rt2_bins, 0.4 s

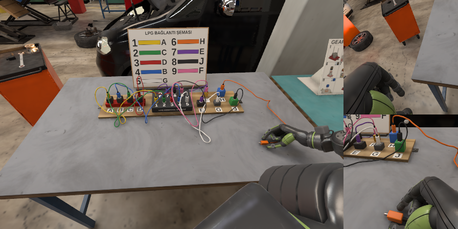R 189 -580 835, 35 54 -77, 85 -53 1, 12, tips 16 27 125, 15 66 125, 6 44 74, -10 41 66, -22 39 59. L 399 362 1037, 3 -16 -99, -98 -18 0, 11, tips 15 -28 124, 15 -66 125, 6 -43 75, -10 -40 66, -22 -39 59. Base. Head -33 45. Camera 87 -44 1375, 59 -38 -71, -54 -84 0

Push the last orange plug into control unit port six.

0 128 129 127 128 128 128 239 127 132 128 128 125 128 128 128 128 128 128 128 128 128 128 128 128 128 128 128 128 225 128 128 128 128 128 128 128 128 128 128 128 128 128 128 128 128 128 128 128 128
